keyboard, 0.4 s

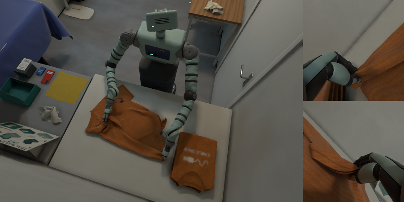R -325 1280 443, -17 83 -54, -26 -56 -78, 17, tips 14 49 98, 17 78 105, 4 78 105. L 97 1280 167, -7 97 -24, 29 25 92, 0, tips 11 -30 105, 18 -42 105, 4 -44 106. Base. Camera 1315, 1 91 42, 100 -1 0

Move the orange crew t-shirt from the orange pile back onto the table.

R> d3 r4 w10 q1 x1 L> x1
